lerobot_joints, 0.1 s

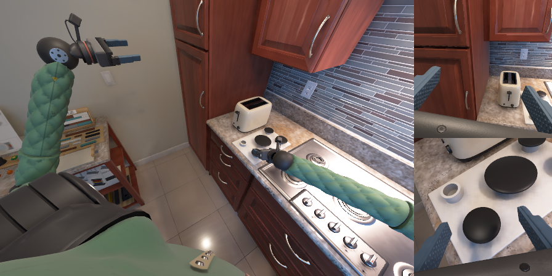R joints 59 42 -85 116 15 -51 -117, 759 -19 85, 70 40 -59, 50 -87 0, 90. L joints -8 56 53 129 -88 56 -21, 562 575 577, 91 -40 -7, -41 -88 -26, 110. Torso joints 855. Base. Head 26 44. Camera 135 41 702, 65 31 -69, 44 -90 0
{"right_j1.pos": 58.9, "right_j2.pos": 41.6, "right_j3.pos": -85.5, "right_j4.pos": 115.5, "right_j5.pos": 15.3, "right_j6.pos": -51.4, "right_j7.pos": -116.7, "right_grip.pos": 82, "left_j1.pos": -8.3, "left_j2.pos": 55.6, "left_j3.pos": 52.5, "left_j4.pos": 128.9, "left_j5.pos": -88.3, "left_j6.pos": 56.1, "left_j7.pos": -20.9, "left_grip.pos": 100, "t1.pos": 854.7, "forward.pos": 0.0, "left.pos": 0.0, "turn_left.pos": 0.0, "pan.pos": 25.8, "tilt.pos": 43.5}

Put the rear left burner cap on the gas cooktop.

{"right_j1.pos": 58.8, "right_j2.pos": 40.5, "right_j3.pos": -85.6, "right_j4.pos": 114.5, "right_j5.pos": 15.2, "right_j6.pos": -50.5, "right_j7.pos": -116.9, "right_grip.pos": 82, "left_j1.pos": -8.3, "left_j2.pos": 55.6, "left_j3.pos": 52.6, "left_j4.pos": 129.0, "left_j5.pos": -88.3, "left_j6.pos": 56.1, "left_j7.pos": -20.8, "left_grip.pos": 100, "t1.pos": 854.7, "forward.pos": 0.0, "left.pos": 0.2, "turn_left.pos": 0.0, "pan.pos": 25.8, "tilt.pos": 43.5}
